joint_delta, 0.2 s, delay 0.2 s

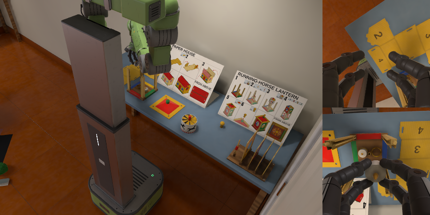R joints -56 10 36 64 125 142 92, 348 194 232, 0 0 -100, 3 100 0, 12, tips 19 -14 146, 18 13 146, -18 11 145, -18 -13 145. L joints 50 -20 76 56 120 147 -143, 336 505 282, 0 0 -100, 84 -55 0, 39, tips 18 28 146, 18 -27 147, -18 -27 147, -18 27 147. Torso joints 848. Base. Camera -700 -790 1160, 59 44 -68, 62 -78 4

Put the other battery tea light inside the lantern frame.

R507519447502546437539488t498510496i502485494m502490497r502511496 L500501500499500500500501t500500500i500500500m500500500r500500500 B500500500
